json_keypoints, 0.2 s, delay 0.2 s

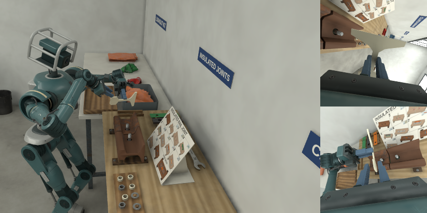R 390 -35 394, 44 63 -64, 50 -76 -41, 24. L 447 48 333, 50 -77 -40, 22 -34 91, 14. Base. Camera 890 -1324 1018, -15 88 -45, 97 21 9
{"right": {"points": [337.4, -110.6, 470.2, 379.3, -17.9, 402.8, 401.4, -51.3, 385.0]}, "left": {"points": [387.4, 140.0, 381.4, 450.6, 42.1, 348.2, 443.1, 53.4, 317.5]}, "base": [0.0, 0.0, 0.000]}

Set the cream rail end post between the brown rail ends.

{"right": {"points": [339.3, -104.4, 464.7, 380.9, -12.0, 396.9, 403.0, -45.4, 379.0]}, "left": {"points": [387.4, 140.3, 381.4, 449.8, 43.7, 344.8, 443.9, 52.5, 320.8]}, "base": [0.1, 0.1, 0.000]}
